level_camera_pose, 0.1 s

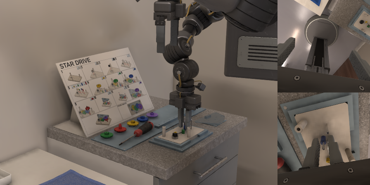R 168 553 1432, 0 100 0, 78 0 -62, 18. L 80 199 1131, 0 100 0, 37 0 93, 110. Camera 593, 0 29 96, 100 0 0
R542638608500600500578500438018 L520550533500600500537500593110

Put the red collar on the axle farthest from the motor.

R542630610500600500578500438023
